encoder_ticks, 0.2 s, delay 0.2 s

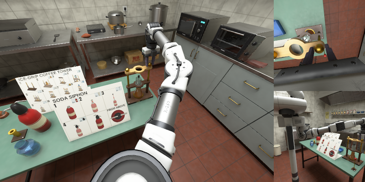R joints 39 105 -94 46 -77 96 -11, 894 -182 1077, 1 -1 -100, 32 -95 1, 38. Torso joints 681. Base. Head -7 46. Camera 250 -10 1474, 69 -8 -72, -12 -99 0
2491,3237,973,2571,1173,3145,1919,38,681,0,0,2048,1968,2569

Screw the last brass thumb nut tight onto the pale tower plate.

2489,3225,998,2563,1151,3158,1334,38,681,0,0,2048,1967,2568
